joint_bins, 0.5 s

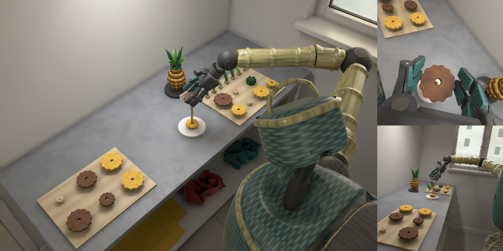R joints 119 69 66 119 -74 -48 -7, 702 -241 987, 38 53 -76, 80 -59 -1, 71. Torso joints 531. Base. Camera -132 499 1997, 51 -45 -73, -66 -75 -1

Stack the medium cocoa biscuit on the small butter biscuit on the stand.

122 128 125 126 133 132 117 158 128 128 128 128
